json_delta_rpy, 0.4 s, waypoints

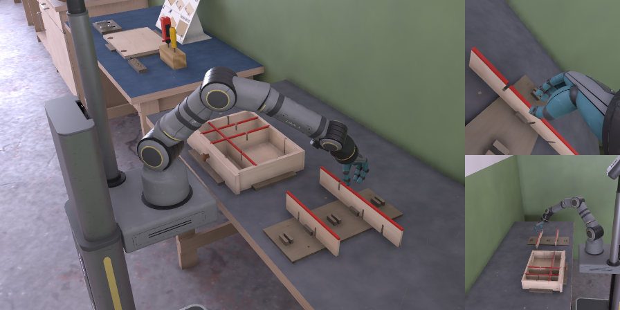R 534 -251 963, -1 0 -100, 100 7 -1, 21, tips 13 23 105, 20 56 106, 5 56 105. Base. Camera -289 -1119 1778, 38 76 -53, 88 -47 -4

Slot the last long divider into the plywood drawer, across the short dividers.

{"arm": {"position": {"x": 5.6, "y": -20.4, "z": -9.0}, "rotation": {"roll": -0.5, "pitch": -0.5, "yaw": -3.6}, "thumb": {"thumb_x": 0.1, "thumb_y": -0.3, "thumb_z": 0.0}, "index": {"index_x": 0.0, "index_y": 0.1, "index_z": 0.0}, "middle": {"middle_x": 0.0, "middle_y": 0.0, "middle_z": 0.4}}, "base": {"forward": 0.1, "left": 0.1, "turn_left": 0.0}}
